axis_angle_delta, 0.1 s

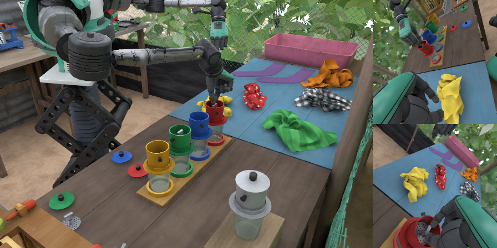R 505 -177 181, -1 -1 -100, 43 90 -1, 3, tips 15 33 124, 16 60 125, 6 43 73, -10 41 65, -22 40 58. L 507 196 221, 0 0 -100, 0 100 0, 5, tips 15 -32 124, 15 -61 125, 6 -44 74, -10 -40 66, -21 -39 60. Base. Camera 470 -1146 649, -6 86 -51, 100 6 -1

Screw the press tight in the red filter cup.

right position: 0.1 0.1 0.0; rotation: 0.00 0.00 1.00 25.5; gripper: 0.4; thumb: 0.0 0.0 0.0; index: 0.0 0.1 0.0; middle: 0.0 0.0 0.0; ring: 0.0 0.0 0.1; little: 0.0 0.0 0.0
left position: 0.0 0.0 0.0; gripper: 0.5; thumb: 0.0 0.0 0.0; index: 0.0 -0.1 0.0; middle: 0.0 0.0 0.0; ring: 0.0 0.0 0.0; little: 0.0 0.0 0.0
base: 0.0 0.0 0.0
